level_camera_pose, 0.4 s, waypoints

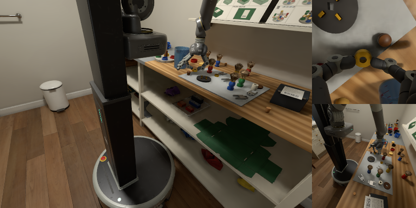R 282 336 969, 0 100 0, -98 0 21, 27, tips 0 -28 158, 30 113 166, 0 22 160, -30 116 164. Base. Camera 1226, 2 55 84, 100 -3 0
R570584492500600500402500521027t500500500i500500500m500500500r500500500 B500500500

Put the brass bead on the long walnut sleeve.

R568558494500600500402500521012t500507498i500490506m500491496r500496503
